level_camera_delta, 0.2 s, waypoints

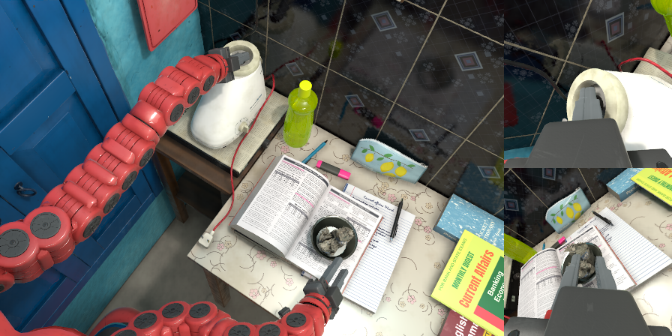R 212 1070 258, 50 52 69, 44 53 -72, 21. L -13 982 798, 47 56 69, 17 71 -69, 0. Camera 1250, 1 90 43, 100 -1 0

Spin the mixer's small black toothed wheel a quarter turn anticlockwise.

R501501501500498500500 L502502506500500500501
